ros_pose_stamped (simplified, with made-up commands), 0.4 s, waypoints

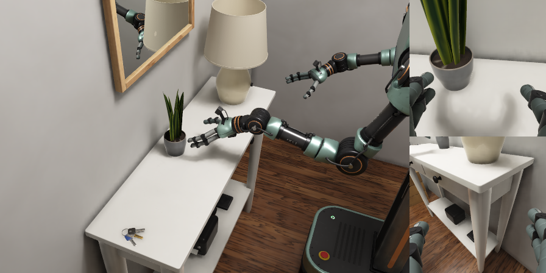R 461 -323 -1, 65 66 -38, 72 -70 2, 126, tips 0 -75 146, 12 74 147, -12 74 147. L 697 257 79, 88 2 -47, 2 -100 0, 115, tips 0 66 146, 12 -65 147, -12 -65 147. Camera 246 1297 984, 30 -71 -63, -92 -40 2
right_pose: {position: {x: 0.4613, y: -0.3229, z: -0.0011}, orientation: {x: -0.762, y: -0.329, z: -0.516, w: 0.210}}
right_gripper: {position: 0.1261}
right_thumb: {thumb_x: 0.0000, thumb_y: -0.0749, thumb_z: 0.1456}
right_index: {index_x: 0.0115, index_y: 0.0736, index_z: 0.1467}
right_middle: {middle_x: -0.0115, middle_y: 0.0736, middle_z: 0.1467}
left_pose: {position: {x: 0.6968, y: 0.2574, z: 0.0791}, orientation: {x: -0.858, y: -0.011, z: -0.514, w: 0.005}}
left_gripper: {position: 0.1147}
left_thumb: {thumb_x: 0.0000, thumb_y: 0.0663, thumb_z: 0.1456}
left_index: {index_x: 0.0115, index_y: -0.0655, index_z: 0.1469}
left_middle: {middle_x: -0.0115, middle_y: -0.0655, middle_z: 0.1469}

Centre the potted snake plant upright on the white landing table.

right_pose: {position: {x: 0.4613, y: -0.3226, z: -0.0011}, orientation: {x: -0.762, y: -0.330, z: -0.516, w: 0.209}}
left_pose: {position: {x: 0.7302, y: 0.3026, z: 0.0555}, orientation: {x: -0.855, y: -0.048, z: -0.516, w: 0.030}}
left_gripper: {position: 0.0840}
left_thumb: {thumb_x: 0.0000, thumb_y: 0.0470, thumb_z: 0.1489}
left_index: {index_x: 0.0115, index_y: -0.0490, index_z: 0.1490}
left_middle: {middle_x: -0.0115, middle_y: -0.0490, middle_z: 0.1490}
